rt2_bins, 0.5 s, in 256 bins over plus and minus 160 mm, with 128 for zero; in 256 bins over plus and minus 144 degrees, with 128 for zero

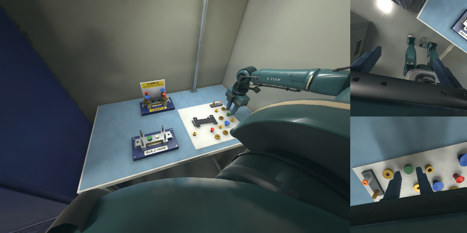R 317 -570 37, 0 0 -100, -95 30 0, 32. L 300 217 337, 0 0 -100, 0 -100 0, 110. Base. Head -34 46. Camera 96 -46 478, 58 -40 -71, -57 -82 0

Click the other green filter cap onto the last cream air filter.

0 128 128 111 128 128 128 181 128 128 128 128 128 128 0 128 128 128 128 128
